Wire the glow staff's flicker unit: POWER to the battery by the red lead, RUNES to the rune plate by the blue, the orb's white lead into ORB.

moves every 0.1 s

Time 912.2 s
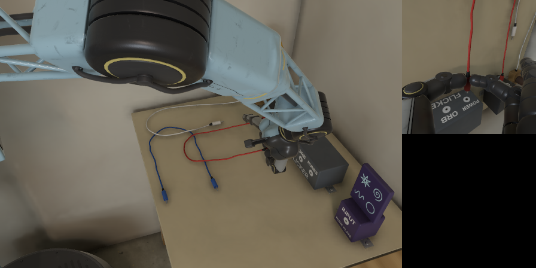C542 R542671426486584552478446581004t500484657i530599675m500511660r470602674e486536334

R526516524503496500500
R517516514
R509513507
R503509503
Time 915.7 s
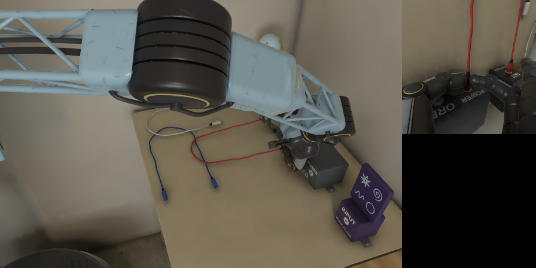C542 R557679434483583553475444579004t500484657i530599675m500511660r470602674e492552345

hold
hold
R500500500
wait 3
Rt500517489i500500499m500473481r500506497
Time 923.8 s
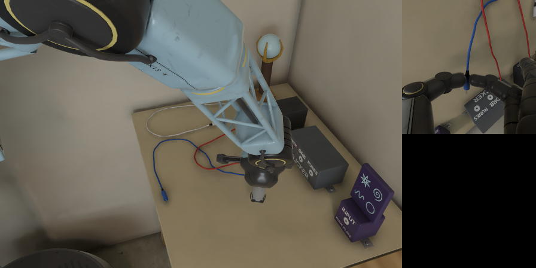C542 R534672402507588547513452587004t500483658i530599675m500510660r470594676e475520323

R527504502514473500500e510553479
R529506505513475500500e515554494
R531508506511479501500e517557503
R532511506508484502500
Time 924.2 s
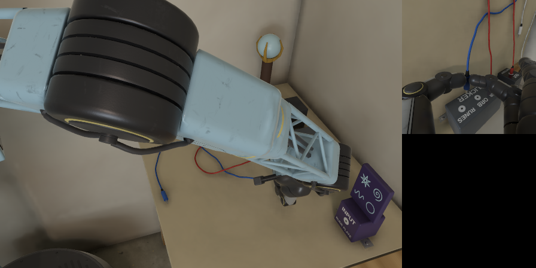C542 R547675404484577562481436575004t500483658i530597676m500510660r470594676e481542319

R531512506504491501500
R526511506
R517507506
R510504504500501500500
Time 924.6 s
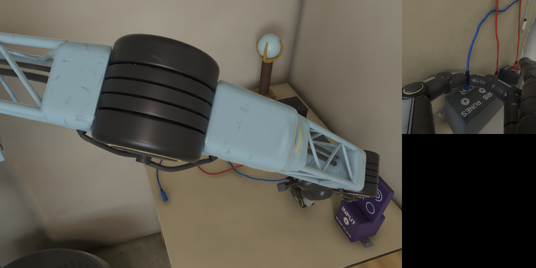C542 R557678406480575562477434572004t500483658i530597676m500510660r470594676e486555326

hold
R501501500
hold
R500500500
hold
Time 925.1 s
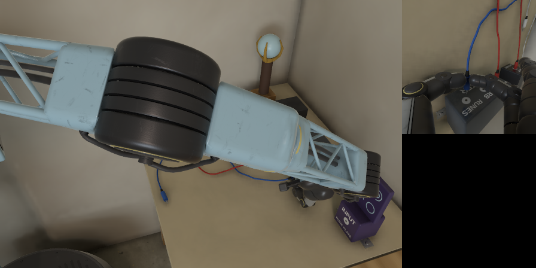C542 R558679406480575563478434572004t500483658i530597676m500510660r470594676e486556326

R502499500
R505499501
R508499502500501500500
R508500502
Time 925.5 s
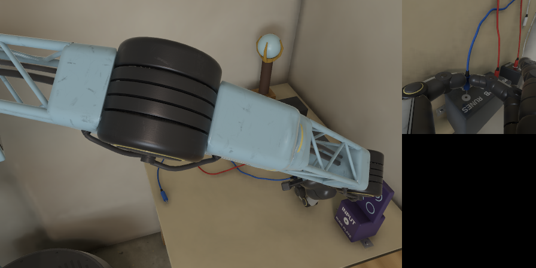C542 R560678407481575563478434572004t500483658i530597676m500510660r470594676e487557328

R506500502
R505500502
R504499502
R503499501
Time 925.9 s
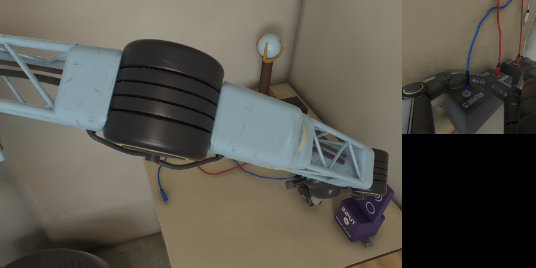C542 R562678407481575563478434572004t500483658i530597676m500510660r470594676e488559329

R503499500
R504499501500500500500
hold
hold
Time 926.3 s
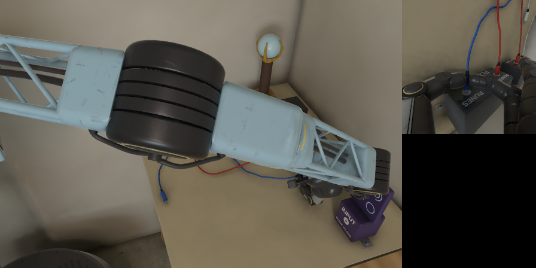C542 R563678408480575563479434572004t500483658i530597676m500510660r470594676e488559330

R502499500
hold
hold
R503500501
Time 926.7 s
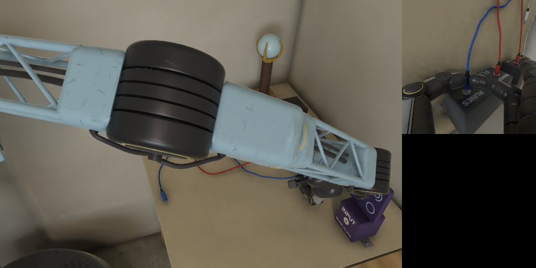C542 R563678408481575563479434572004t500483658i530597676m500510660r470594676e488559330

R505500501
R506499502
R506499502
R507499502
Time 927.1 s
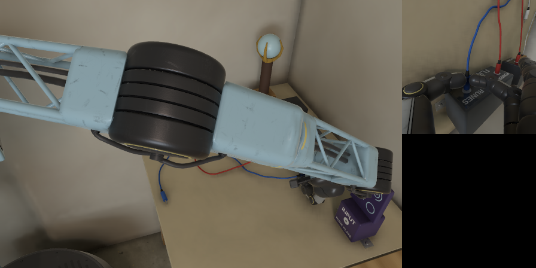C542 R564679408480575563479434572004t500483658i530597676m500510660r470594676e489560331

R508499502
R507499502
hold
hold
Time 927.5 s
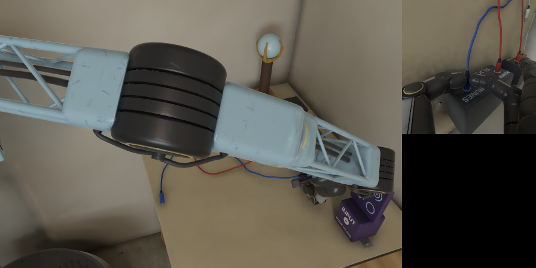C542 R565678408480575563479434572004t500483658i530597676m500510660r470594676e489561332

hold
R501500500
R498500500
R498500499
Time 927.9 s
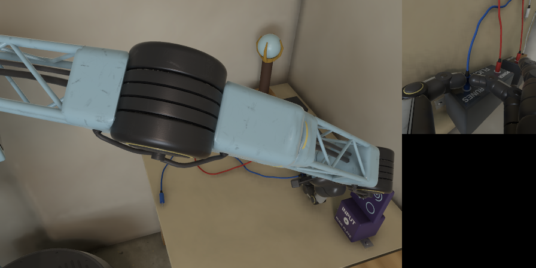C542 R565678408481575563479434572004t500483658i530597676m500510660r470594676e489560332

hold
R498500500
Rt500519488i500499500m500471478
R500500500
hold
Ri500499500
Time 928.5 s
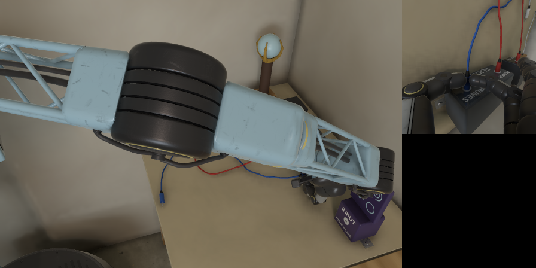C542 R565678408481575563478434572004t500483659i530596676m500510660r470594676e489561332

hold
Rt500516490m500475481
Rt500507496m500488493
Rt500499500i500501500m500499500
Rm500501500
Rt500499500
Rt500498500m500502500
Rt500497500i500502499m500503500r500502499
Rt500493500i500508496m500508500r500509496
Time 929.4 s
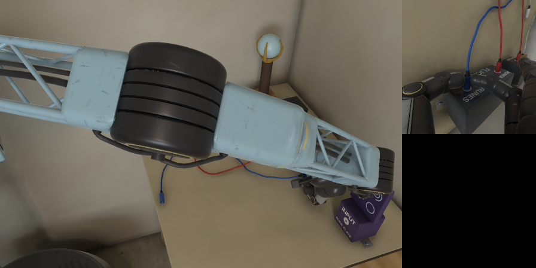C542 R565679408481575563478434572009t500481659i530597676m500513660r470595675e489560332

Rt500493500i500517490m500510500r500516492
Rt500496500i500521487m500508500r500521488
Rm500504500r500519487
Ri500513490r500514489
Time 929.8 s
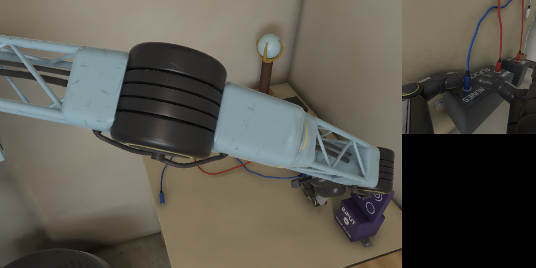C542 R565679408481575563478434572022t500476658i530616664m500521660r470615665e489560332

R499499500r500509493
R496496496t500501500i500506495r500505496
R492492492
R480487488499502500500r500501499
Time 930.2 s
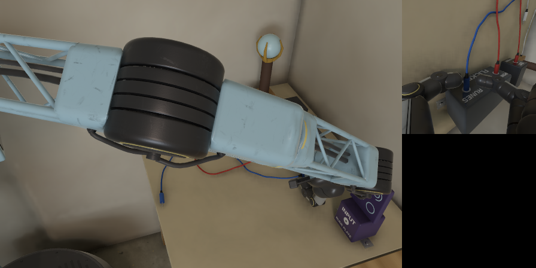C542 R562676406481576563479435573022t500476658i530625657m500521660r470624658e488558330

R466484486498504499500r500501499
R459486489495508499500
R460490493492513499500
R461493496490515499500
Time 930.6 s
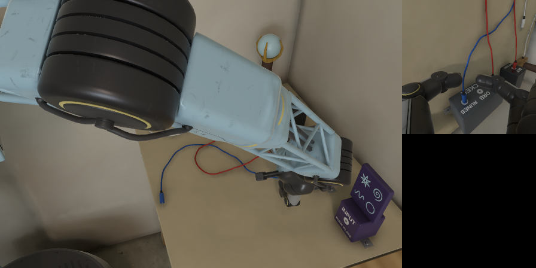C542 R546672402492581558489442580021t500477658i530625657m500521660r470625657e480538320

R461493496489517499500e484446504
R461493497487520500500e486446515
R461495499486523502500e490445532
R463495501486523502500e493445550
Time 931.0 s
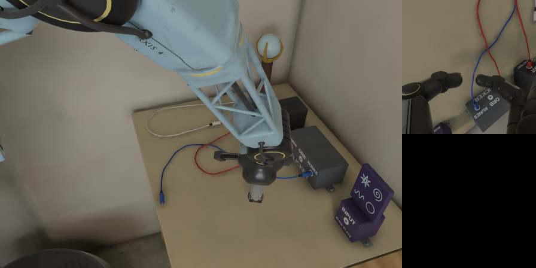C542 R530669400507590542517457589021t500477658i530625657m500521660r470625657e474515326

R469496500488520503500e495454555
R476497500490518504500e497464555
R479498500490517504500e497471556
R479499501490516504500
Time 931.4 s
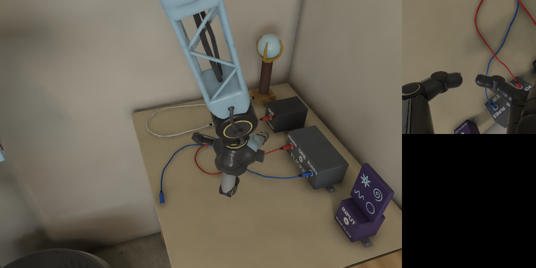C542 R519668400512596526543471586021t500477658i530625657m500521660r470625657e472499347

R477498501491517505500
R475498500491519506500
R473498500491521507500e490483560
R472498501491522507500e489487556
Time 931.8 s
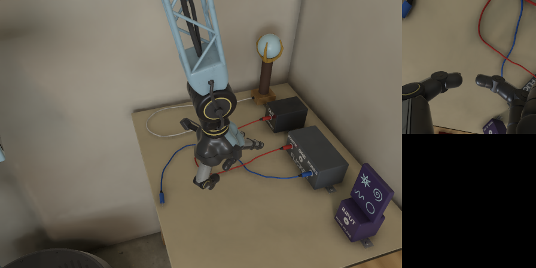C542 R510667399510599513565483574021t500477658i530625657m500521660r470625657e469490371

R465498500491527508500e488488555
R453498500492534510500e485488553
R444499499494535509500
R443500499497530505500
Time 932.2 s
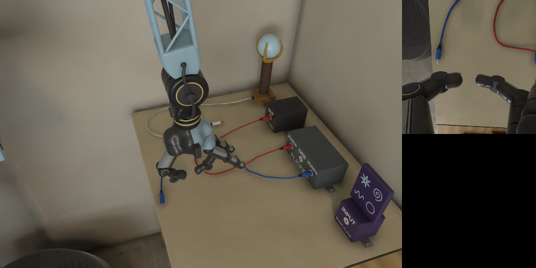C542 R488666399501600501595498532021t500477658i530625657m500521660r470625657e463485390

R449503498499522502500
R458506498499513501500
R471508499499506501500
R483508501
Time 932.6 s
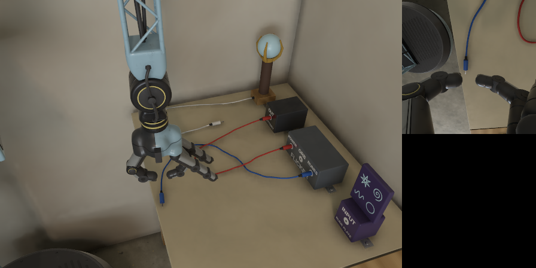C542 R472669398501600500599499514021t500477658i530625657m500521660r470625657e461484395

R493507500500501501500
hold
R499501500
hold
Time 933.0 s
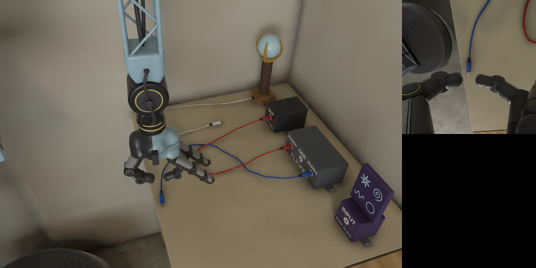C542 R471670398500600500599500514021t500477658i530625657m500521660r470625657e463486396

hold
R501508501
R501518502500500499500
R501527502
